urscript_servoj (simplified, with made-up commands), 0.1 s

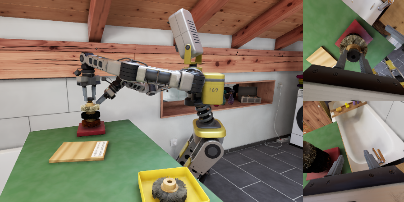R joints 66 14 -61 84 -145 70 38, 618 14 118, 69 29 -67, 39 -92 0, 62. L joints 100 21 -87 50 -87 101 -5, 585 183 181, 0 0 -100, -58 -82 0, 36. Torso joints 387. Base. Camera 117 1124 374, 14 -97 -20, -99 -14 0
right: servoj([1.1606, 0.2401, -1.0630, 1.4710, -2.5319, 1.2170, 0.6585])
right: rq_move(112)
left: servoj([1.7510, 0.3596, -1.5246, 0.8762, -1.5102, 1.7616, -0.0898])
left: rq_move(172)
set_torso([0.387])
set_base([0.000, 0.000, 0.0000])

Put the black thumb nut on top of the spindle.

left: servoj([1.7444, 0.3613, -1.5169, 0.8795, -1.5173, 1.7617, -0.5683])
left: rq_move(255)
set_base([0.000, 0.000, -0.0002])
